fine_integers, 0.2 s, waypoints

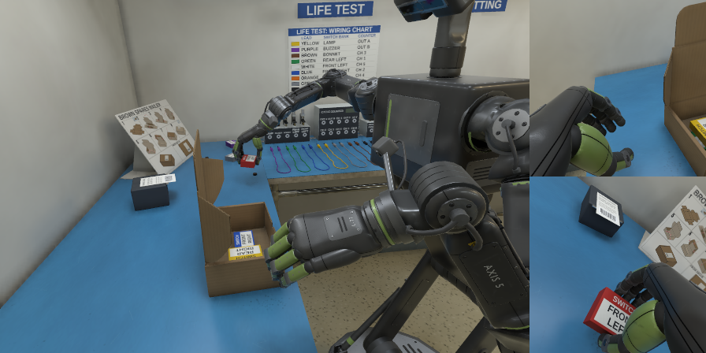R 392 -447 1003, 9 -3 -100, 94 -33 10, 46, tips 15 13 125, 21 74 125, 4 74 125, -13 74 122, -28 72 109. L 472 229 1077, 22 -50 -84, -97 1 -26, 30, tips 15 -24 124, 21 -70 126, 4 -69 125, -13 -69 121, -27 -72 109. Base. Camera 604 586 1365, -24 -90 -38, -96 27 -4
39218,-44719,100265,25020,17665,865,4608,1510,1286,12471,2071,7404,12515,401,7385,12543,-1274,7356,12193,-2752,7220,10876,47166,22901,107737,19268,-20894,7982,3019,1459,-2422,12408,2123,-6956,12571,367,-6927,12481,-1259,-6924,12104,-2731,-7184,10918,0,0,0

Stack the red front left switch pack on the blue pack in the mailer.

40287,-38044,101027,24462,18007,1217,3165,1410,1936,12371,2068,7084,12463,407,7244,12484,-1262,7191,12151,-2746,7234,10849,47167,22906,107751,19265,-20892,7990,3048,1471,-2410,12408,2118,-6899,12600,365,-6877,12497,-1259,-6901,12100,-2734,-7167,10918,-4,3,-2
